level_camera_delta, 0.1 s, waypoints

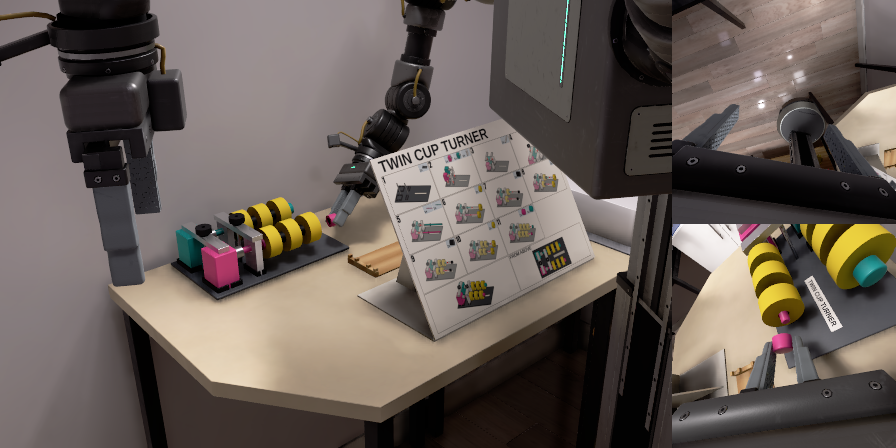R -23 605 1334, -51 66 -55, -47 33 82, 23. L -155 228 498, 0 100 0, -12 0 99, 110. Camera 668, -2 42 91, 100 4 0

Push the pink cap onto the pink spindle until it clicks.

R491499507507488508477 L500500500500499500500
